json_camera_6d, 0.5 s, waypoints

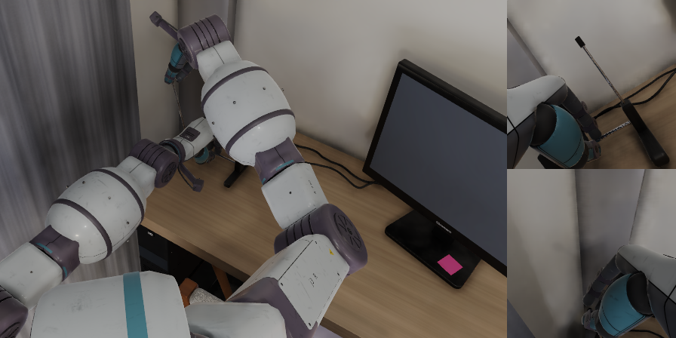R -187 -221 1219, -55 46 69, 36 -61 70, 7, tips 20 46 153, 30 74 155, 5 72 154. L -102 -45 1313, 17 28 95, -43 88 -18, 1, tips 21 -46 153, 31 -67 155, 6 -69 154. Camera 944, 9 -70 -71
{"right": {"position": [-0.187, -0.221, 1.219], "rotation": [-0.750, -0.640, -0.169, 0.365, -0.613, 0.701], "gripper": 0.007, "thumb": [0.020, 0.046, 0.153], "index": [0.030, 0.074, 0.155], "middle": [0.005, 0.072, 0.154]}, "left": {"position": [-0.102, -0.045, 1.313], "rotation": [0.886, 0.379, -0.269, -0.433, 0.883, -0.180], "gripper": 0.001, "thumb": [0.021, -0.046, 0.153], "index": [0.031, -0.067, 0.155], "middle": [0.006, -0.069, 0.154]}}

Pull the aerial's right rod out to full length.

{"right": {"position": [-0.099, -0.193, 1.182], "rotation": [-0.767, -0.617, -0.175, 0.341, -0.623, 0.703], "gripper": 0.042, "thumb": [0.021, 0.028, 0.153], "index": [0.030, 0.091, 0.155], "middle": [0.006, 0.089, 0.154]}, "left": {"position": [-0.102, -0.045, 1.314], "rotation": [0.885, 0.379, -0.269, -0.433, 0.883, -0.180], "gripper": 0.000, "thumb": [0.023, -0.060, 0.148], "index": [0.030, -0.057, 0.151], "middle": [0.006, -0.065, 0.152]}}
